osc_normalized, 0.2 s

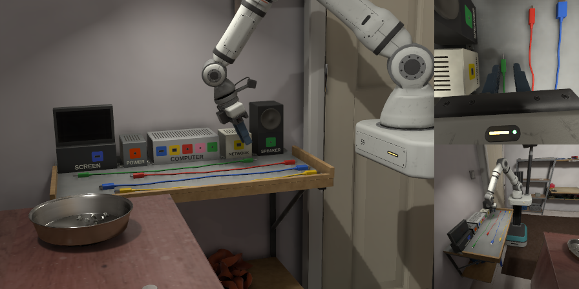R 437 -270 74, -41 -2 -91, -6 100 1, 24. Base. Camera 921 1328 442, -23 -95 -22, -97 25 -3

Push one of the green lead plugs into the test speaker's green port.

[-0.004, -0.015, -0.085, 0.000, 0.000, 0.000, 0.57, 0.000, 0.000, 0.000]
